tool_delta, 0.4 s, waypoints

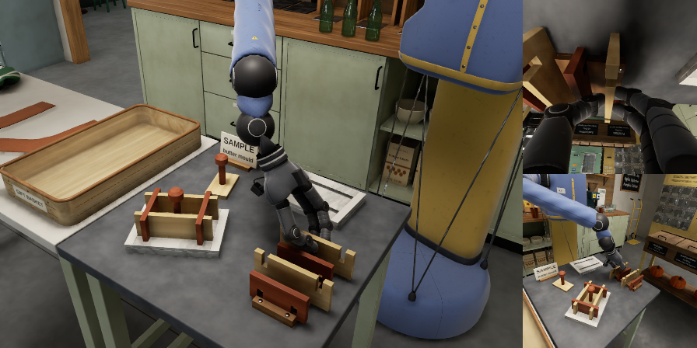R 117 624 726, 47 82 -32, 56 1 83, 9, tips 0 -17 177, 15 15 179, -15 14 179. Camera 1493, 1 54 84, 100 -1 0

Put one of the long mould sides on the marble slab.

R497500498500501500491t500531483i500475488m500476488
